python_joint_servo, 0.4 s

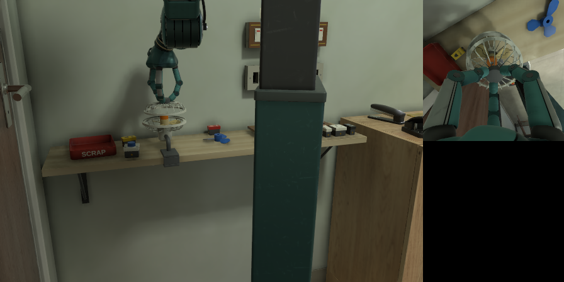R joints 71 17 86 29 -75 133, 272 -403 167, 0 0 -100, -91 41 0, 25, tips 0 -19 152, 19 11 152, -19 11 152. Torso joints 837. Base. Camera -126 700 365, 21 -94 -28, -98 -21 -1
arm.servo_j([1.240, 0.290, 1.502, 0.503, -1.305, 2.313])
arm.gripper.move(0.025)
arm.move_thumb(0.000, -0.019, 0.152)
arm.move_index(0.019, 0.011, 0.152)
arm.move_middle(-0.019, 0.011, 0.152)
torso.move(0.837)
base.move(0.000, 0.000, 0.000)

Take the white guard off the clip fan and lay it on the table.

arm.servo_j([1.444, 0.249, 1.626, 0.583, -1.481, 2.179])
arm.gripper.move(0.028)
arm.move_thumb(0.000, 0.015, 0.129)
arm.move_index(-0.022, -0.013, 0.116)
arm.move_middle(0.022, -0.013, 0.117)
